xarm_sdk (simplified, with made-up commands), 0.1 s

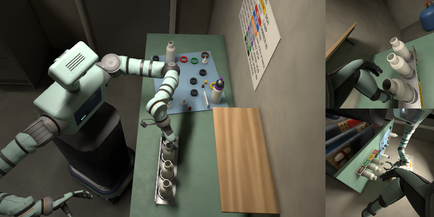R 406 -378 247, 84 9 -53, -10 99 0, 81, tips 13 -10 103, 18 89 104, 3 90 105. L 534 56 200, 0 0 -100, -95 30 0, 52, tips 13 -6 104, 20 -71 105, 5 -72 105. Base. Camera 792 -420 1306, -29 47 -83, 85 53 0
right.set_servo_cartesian([405.6, -377.8, 246.8, -180.0, 58.1, -174.0])
right.set_gripper_position(850)
right.move_thumb(12.7, -10.4, 103.3)
right.move_index(17.8, 89.0, 104.3)
right.move_middle(3.4, 89.7, 105.3)
left.set_servo_cartesian([533.8, 55.8, 199.6, -180.0, 0.1, -107.3])
left.set_gripper_position(552)
left.move_thumb(12.6, -6.5, 104.5)
left.move_index(20.2, -71.1, 105.5)
left.move_middle(5.4, -71.6, 105.3)
base.move(0.0, 0.0, 0.0)

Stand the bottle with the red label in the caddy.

right.set_servo_cartesian([405.8, -377.6, 246.9, -179.9, 58.0, -173.9])
right.move_thumb(12.6, -10.3, 103.3)
right.move_middle(3.4, 89.6, 105.3)
left.set_servo_cartesian([528.3, 63.0, 242.7, -180.0, 0.2, -116.0])
left.set_gripper_position(548)
left.move_thumb(13.1, -6.8, 104.4)
left.move_index(20.1, -71.3, 105.5)
left.move_middle(5.4, -71.8, 105.4)
